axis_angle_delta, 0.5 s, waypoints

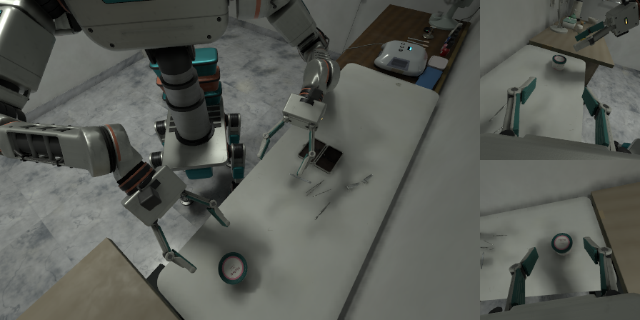R 668 97 150, 47 54 -70, 75 -67 -1, 98. L 486 294 144, 74 -53 -41, -59 -81 -1, 100. Camera 798 170 627, -57 3 -82, 11 99 -3

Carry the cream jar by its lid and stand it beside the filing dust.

done
